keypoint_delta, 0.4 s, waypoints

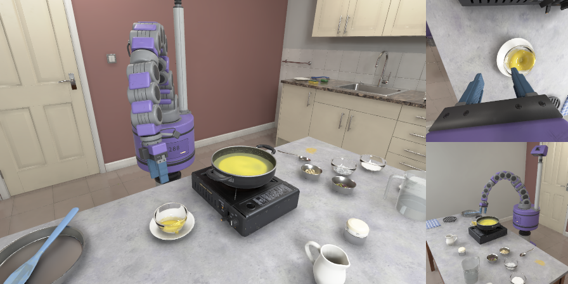R -185 435 705, 13 98 -13, 64 -18 -74, 60. Base. Camera 583, 0 40 92, 100 0 0

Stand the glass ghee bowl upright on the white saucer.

R497486509497500505503499499 B500500500
